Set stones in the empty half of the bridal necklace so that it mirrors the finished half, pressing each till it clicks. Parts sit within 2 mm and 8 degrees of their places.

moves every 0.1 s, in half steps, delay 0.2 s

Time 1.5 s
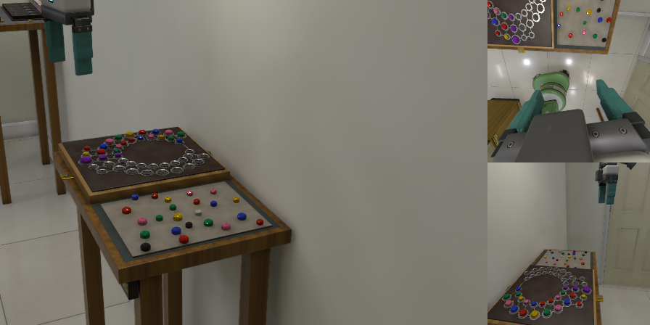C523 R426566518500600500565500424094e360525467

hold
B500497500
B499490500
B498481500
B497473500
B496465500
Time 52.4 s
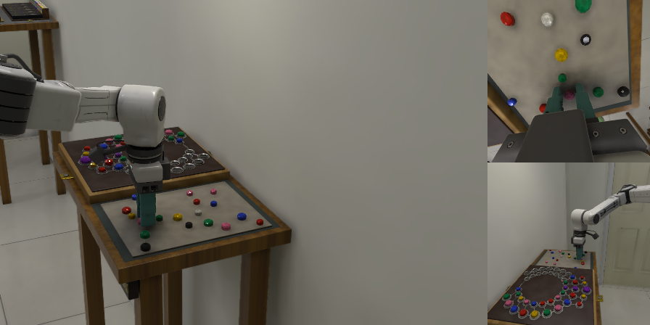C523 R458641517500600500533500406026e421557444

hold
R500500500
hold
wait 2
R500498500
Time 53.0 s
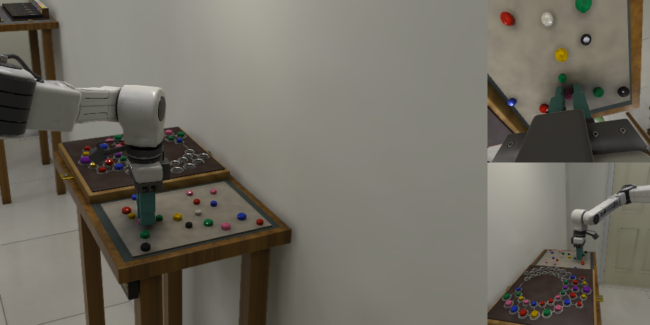C523 R458642517500600500533500406017e421557444

R500488500
R498476502
R494464514
R491460534
R484462561e529478533
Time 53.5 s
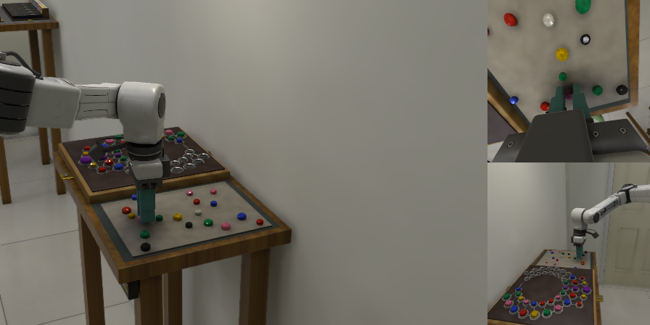C523 R458638517500600500533500406017e421554444

R479468581e542482549
R473476595e550492564
R473484599e550500568
R473492597e548504574
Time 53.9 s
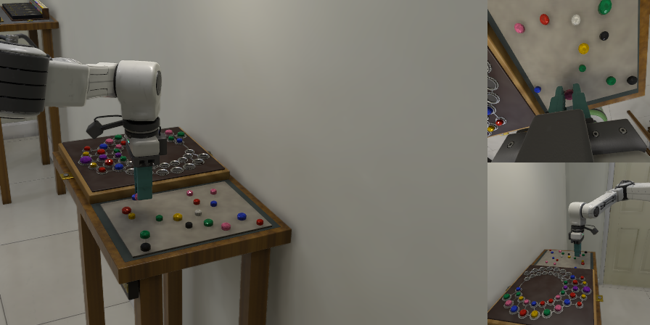C523 R455632528500600499533500406017e426551450

R475494595
R475500591
R477506585
R482510565
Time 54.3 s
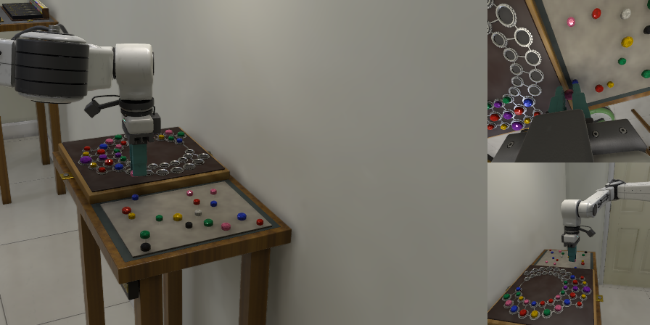C523 R449629549500600499533499406017e436552466

R487514544
R493514522
R498512508
Re502498498
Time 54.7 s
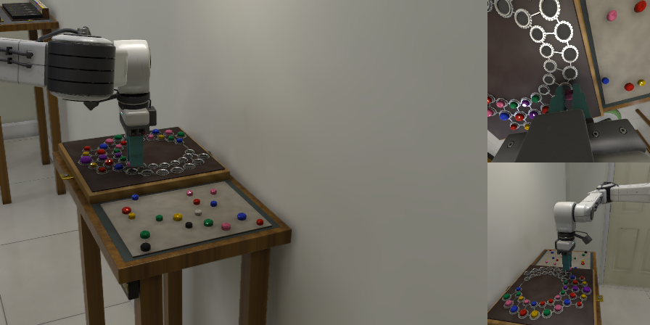C523 R445631563500600499533500406017e442555479

hold
hold
hold
hold
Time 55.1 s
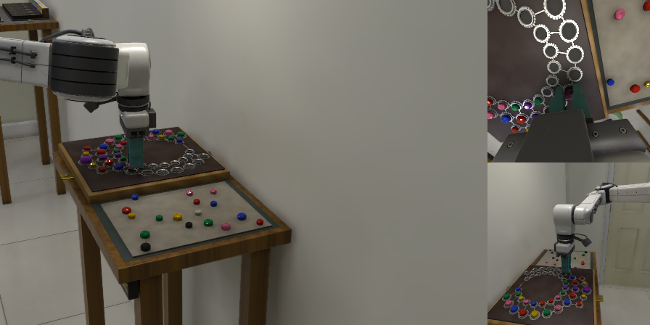C523 R445633564500600500533500406017e442556480

R500504500
R500510500
R498516500
R498520500
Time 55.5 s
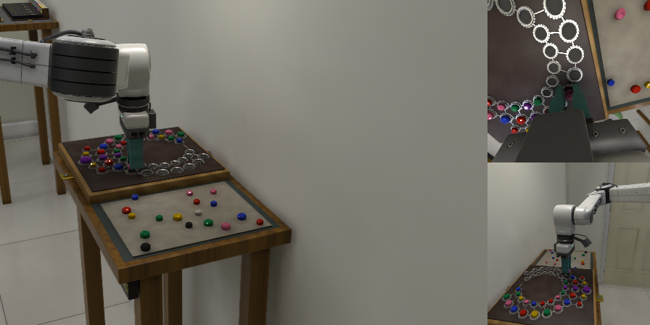C523 R445634564500600500533500406017e442556480

R500526500
R500530500
R500518500
R500502500
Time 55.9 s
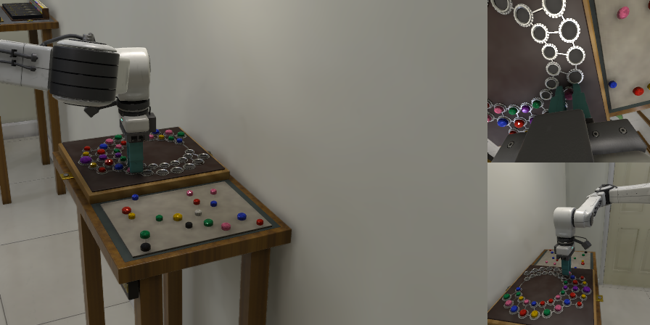C523 R445635564500600500533500406017e442558480

R500498500
R500496500
hold
hold
R500496500500500500510
